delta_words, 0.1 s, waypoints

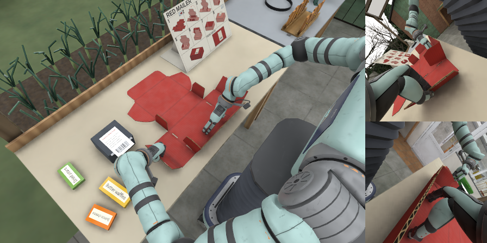R 152 816 505, -10 99 7, -66 -1 -75, 79, tips 13 -6 103, 18 86 105, 3 86 105. L -61 776 341, 9 98 15, -53 17 -83, 1, tips 12 -30 103, 14 -42 105, 3 -46 105. Base. Camera 829, 2 84 54, 100 -3 0

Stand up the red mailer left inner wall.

R down 10 tipright 1 close 3t501503500i500500500m501500501 L right 3 up 8 away 4 tipaway 0 close 1t503484494i502514494m501508496 B500500500
